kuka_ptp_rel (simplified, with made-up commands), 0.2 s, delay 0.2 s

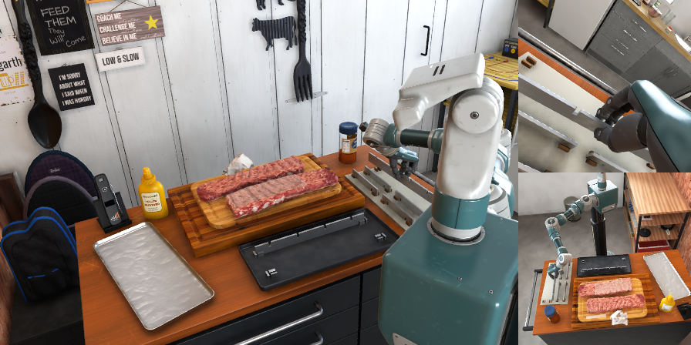R joints 73 78 -80 76 -130 98 -64, 432 -647 77, 1 -8 -100, -46 -89 7, 0, tips 14 38 125, 25 53 126, 5 53 126, -9 40 59, -21 40 54. Torso joints 774. Base. Camera -113 578 826, 61 -63 -48, -74 -67 -8

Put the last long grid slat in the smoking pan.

PTP_REL {A1 0.80, A2 3.01, A3 1.30, A4 9.35, A5 -0.06, A6 0.26, A7 -2.52}
GRIP(0.6)
SET_ring({ring_x -0.9, ring_y 1.1, ring_z -1.1})
SET_little({little_x -0.3, little_y 0.8, little_z -1.5})
